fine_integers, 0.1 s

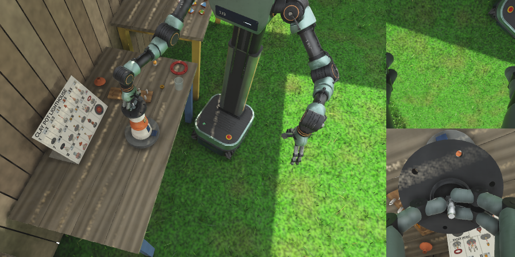R 660 -273 295, 0 0 -100, 100 3 0, 5, tips 0 -13 130, 12 8 131, -12 8 131. L 467 511 338, 1 -1 -100, -83 -56 0, 126, tips 0 79 143, 12 -78 144, -12 -78 144. Base. Camera 1168 414 1444, -42 -26 -87, -54 84 0
66002,-27284,29459,21858,22565,71,451,0,-1330,12995,1152,817,13082,-1151,845,13061,46653,51124,33831,27672,-14698,178,12610,0,7919,14289,1152,-7803,14423,-1151,-7795,14407,0,0,0

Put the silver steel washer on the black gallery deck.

65999,-27326,29464,21860,22562,69,0,0,-1030,12795,1151,575,12956,-1152,695,12961,46642,51109,33844,27681,-14703,172,12610,0,7971,14288,1151,-7758,14478,-1152,-7746,14468,23,2,2
